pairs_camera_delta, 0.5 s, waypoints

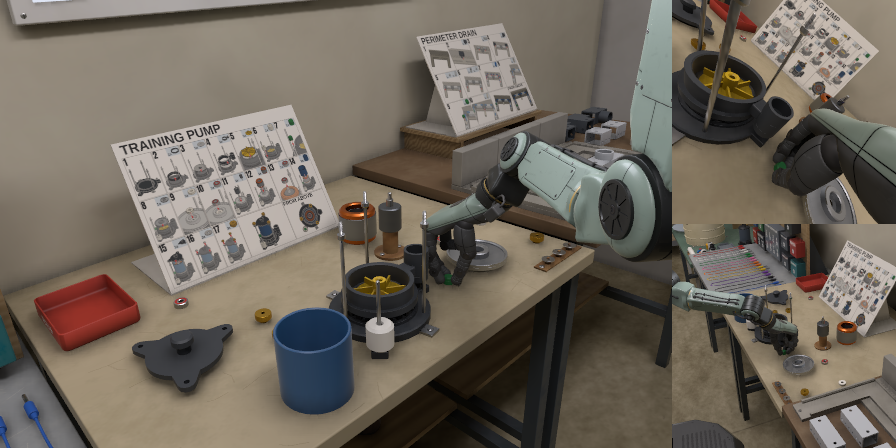R 205 91 996, 6 91 40, -78 -21 59, 8, tips 19 41 149, 31 67 150, 7 68 150, -14 48 74. Base. Camera 516, -6 -91 -40

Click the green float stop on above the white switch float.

position x=-1 y=-17 z=-8 rotation rx=+0.0 ry=-0.1 rz=+0.1 grip=-8 thumb thumb_x=+2 thumb_y=+18 thumb_z=-6 index index_x=-2 index_y=-8 index_z=-3 middle middle_x=+0 middle_y=-6 middle_z=-3 ring ring_x=+0 ring_y=+2 ring_z=-5 | base forward=+0 left=+0 turn_left=+0.0
